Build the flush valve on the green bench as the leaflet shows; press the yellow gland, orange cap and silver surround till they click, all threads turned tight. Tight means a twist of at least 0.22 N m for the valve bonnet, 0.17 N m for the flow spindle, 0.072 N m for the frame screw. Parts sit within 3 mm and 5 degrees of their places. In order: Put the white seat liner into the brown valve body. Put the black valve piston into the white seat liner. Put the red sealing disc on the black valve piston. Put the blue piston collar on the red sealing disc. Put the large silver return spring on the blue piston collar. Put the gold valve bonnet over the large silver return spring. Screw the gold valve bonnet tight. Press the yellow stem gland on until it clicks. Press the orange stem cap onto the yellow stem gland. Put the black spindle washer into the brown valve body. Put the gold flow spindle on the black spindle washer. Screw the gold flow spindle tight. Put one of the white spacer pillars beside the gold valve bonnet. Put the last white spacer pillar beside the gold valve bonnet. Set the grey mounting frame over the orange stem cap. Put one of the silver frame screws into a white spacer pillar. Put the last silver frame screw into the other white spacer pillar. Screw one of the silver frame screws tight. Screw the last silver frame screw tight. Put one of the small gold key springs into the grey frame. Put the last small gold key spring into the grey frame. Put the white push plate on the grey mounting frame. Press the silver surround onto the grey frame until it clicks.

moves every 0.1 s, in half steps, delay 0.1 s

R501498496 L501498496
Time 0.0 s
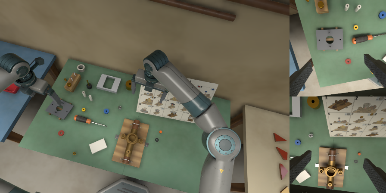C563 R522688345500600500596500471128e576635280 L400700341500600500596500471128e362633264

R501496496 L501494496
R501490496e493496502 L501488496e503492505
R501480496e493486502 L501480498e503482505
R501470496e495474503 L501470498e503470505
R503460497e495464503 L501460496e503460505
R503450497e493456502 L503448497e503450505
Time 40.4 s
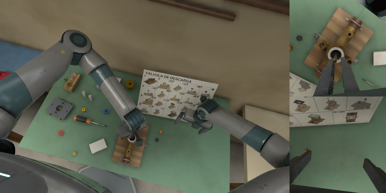C563 R582726319500600500593500464128e618614256 L504724307500600501413500452017e446625360

L363530509
L356544508e388526524
L354546507e383526519
L354548507
L354548507
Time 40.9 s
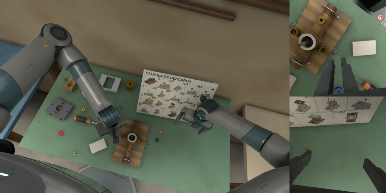C563 R582725319500600500593500464128e618614256 L479728309500600501413501452017e426627366

L354548507498500500536e339546496
L354548509e315558481
L352550507e291572458
L352550507e292560445
L352550507e298544432
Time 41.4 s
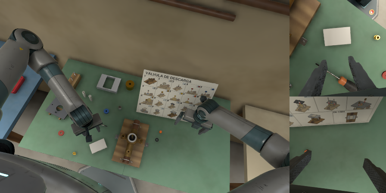C563 R582726319500600500593500464128e618614256 L450737311500600499413500452053e393637365

L352548509e308524423
L352548509e313512410
L354548509e330494410
L359548510e350484409
L379540507e377480419
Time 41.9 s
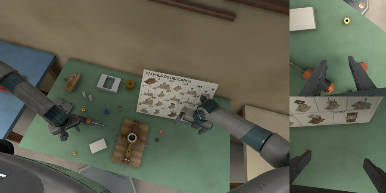C563 R582725319500600500593500464128e618614256 L421747313500600499413500451053e354643349

L403532506e409482435
L439518504
L469508501
hold
hold
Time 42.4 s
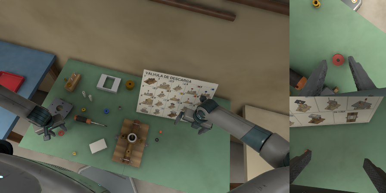C563 R581725319500600500593500464128e618614256 L403754315500600500413500452053e336640338

hold
hold
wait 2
L502500498
hold
L502500498
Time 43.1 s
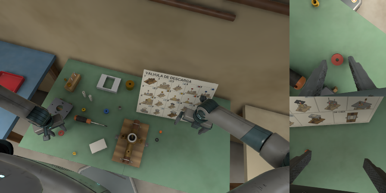C563 R582725319500600500593500464128e618614256 L403754315500600500413500451053e336640337

hold
hold
L500512498
L500522498
L500530498
L500528498
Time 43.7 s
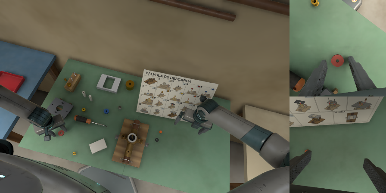C563 R582725319500600500593500464128e618614256 L403756315500600500413500451053e337641337

L500520498
hold
L500504498
hold
hold
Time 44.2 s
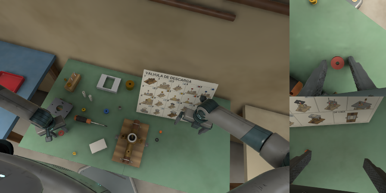C563 R582725319500600500593500464128e618614256 L403759315500600500413500451053e338643338

L500498498502500500460
L500498498502500500460
L500498498500500500460
hold
hold
hold
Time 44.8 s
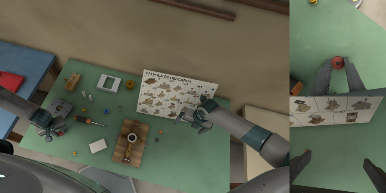C563 R582725319500600500593500464128e618614256 L403759315500600500413500451030e338643337

L514478497
L532458497
L569444495
L603444491
L629444489e613536564
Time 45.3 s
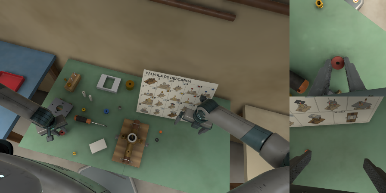C563 R582725319500600500593500464128e618614256 L408755314500600500413500451030e340643339

L640446486e635538570
L643444488
L642444486
L642444486
L642444486502500500500
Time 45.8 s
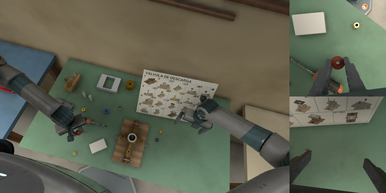C563 R582726319500600500593500464128e618614256 L435744312500600500413500451030e364650352

L644446485
L642446486
L643444488
L643444488
L642444486
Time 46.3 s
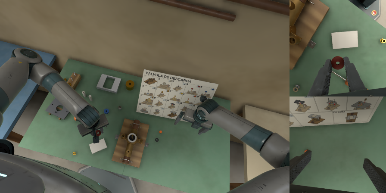C563 R582726319500600500593500464128e618614256 L463733310500600500413500451030e396653358

L642444486e650476502
L642444486
L640448486
L624462488
L603482491
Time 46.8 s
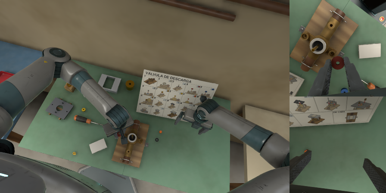C563 R582726319500600500593500464128e618614256 L492723307499600500413500451030e426649359

L568508493
L538526495
L516528496
hold
hold
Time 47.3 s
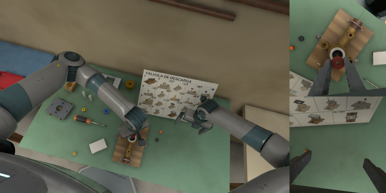C563 R582726319500600500593500464128e618614256 L507724306500600500413500451030e438650355

hold
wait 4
L496498499
L496498501
hold
hold
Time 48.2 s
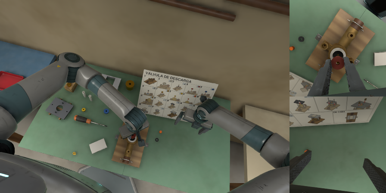C563 R582726319500600500593500464128e618614256 L507725306500600501413500451030e438650355

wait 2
L496500499
L496504499500498500500
L496504499498486500500
L498504500500474500500
L498502498500464500500
L498502498500458500500
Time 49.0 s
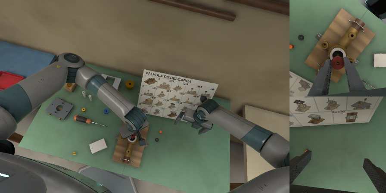C563 R582726319500600500593500464128e618614256 L507725306500600500416500446030e437651354

L498500498500456500500
L498502500500456500500
L498502500500456500500
L498502500500456500500
L496500501500456500500
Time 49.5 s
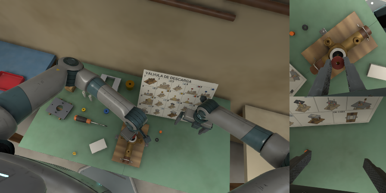C563 R582726319500600500593500464128e618614256 L507726306500600500435500424030e436656353

L496502499500460500500
L495504497502470500500
L498508498
L498512498
L498514498500498500500
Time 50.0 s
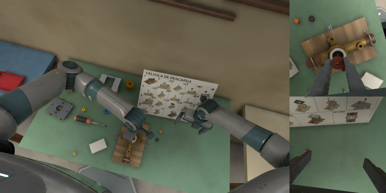C563 R582726319500600500593500464128e618614256 L507727307500600500455500411030e435659351

L498514498
L498512498
L498512498
L498512498
L498514498
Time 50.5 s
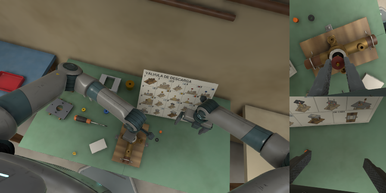C563 R582726319500600500593500464128e618614256 L507730307499600500456500410030e434661350

L498514498
L498512498
L498512498
L498512498
L498514498
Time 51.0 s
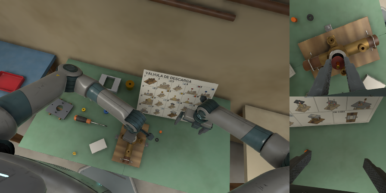C563 R582726319500600500593500464128e618614256 L507733307499600500456500410030e434662349

L498514498
L498514498
L498512498
L498512498
L498512498
